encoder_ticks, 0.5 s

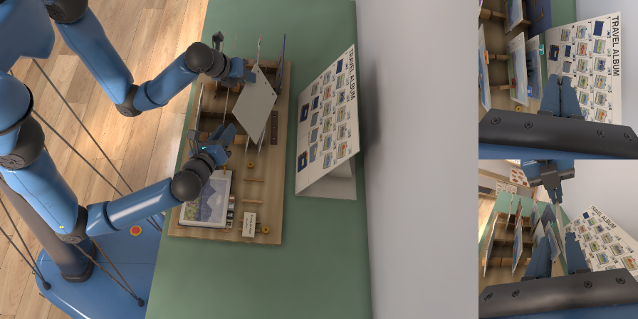R joints -11 -3 119 64 -65 94, 482 47 297, 39 91 -16, 82 -26 51, 25. L joints -11 12 130 -30 -104 -105, 541 235 306, 59 38 -71, 81 -27 53, 6. Torso joints 723. Base. Camera 545 -805 1399, -2 57 -82, 100 4 0
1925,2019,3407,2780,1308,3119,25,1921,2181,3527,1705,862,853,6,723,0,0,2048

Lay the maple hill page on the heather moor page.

1915,2021,3402,2782,1325,3102,25,1921,2181,3527,1706,862,854,0,723,0,0,2048
